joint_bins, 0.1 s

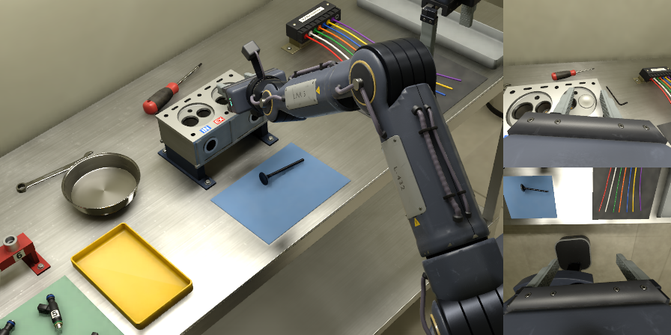R joints -1 5 15 96 -21 85 18, 388 -220 297, 0 0 -100, 0 -100 0, 110. L joints -38 66 -31 75 -8 -15 18, 734 -53 133, 85 -30 -43, -33 -95 0, 49. Torso joints 533. Base. Camera -123 760 1050, 51 -50 -70, -74 -67 -6

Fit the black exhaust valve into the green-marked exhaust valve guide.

128 128 128 128 128 128 128 255 128 128 128 128 128 128 128 115 128 128 128 128
